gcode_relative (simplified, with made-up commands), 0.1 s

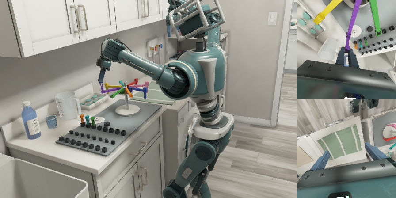R 346 -331 419, 0 0 -100, 0 100 0, 110. L 542 204 236, 24 29 -93, -76 65 1, 13. Base. Camera -471 1254 680, 51 -77 -37, -85 -53 -6

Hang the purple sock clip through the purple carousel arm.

T2 G91 G1 X-0.3 Y-0.4 Z-2.2 A0.0 B0.0 C0.0 S0.0
